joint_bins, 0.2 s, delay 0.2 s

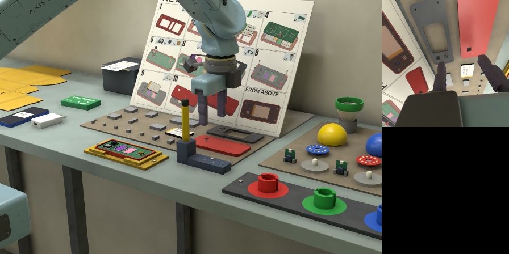R joints 40 51 32 85 -48 62 74, 609 -209 52, -1 0 -100, -100 -1 1, 57. Torso joints 525. Base. Camera -332 -830 421, 76 56 -34, 59 -81 -2

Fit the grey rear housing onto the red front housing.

126 135 126 116 127 133 122 202 128 128 128 128
